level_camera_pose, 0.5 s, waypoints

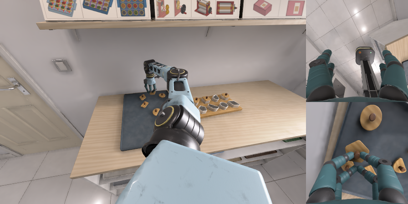R -21 502 688, 0 100 0, 57 0 -82, 10, tips 19 -13 130, 19 13 131, -19 6 129, -19 -6 128. L -527 266 -98, 0 100 0, 34 0 94, 112, tips 19 66 131, 19 -66 131, -19 -66 131, -19 66 131. Base. Head -70 42. Camera 578, 0 67 74, 100 0 0
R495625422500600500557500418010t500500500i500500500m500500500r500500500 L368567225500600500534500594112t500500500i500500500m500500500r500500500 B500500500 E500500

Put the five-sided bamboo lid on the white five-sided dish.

R516616413500600500533500406000t500509496i500484493m500491496r500509496
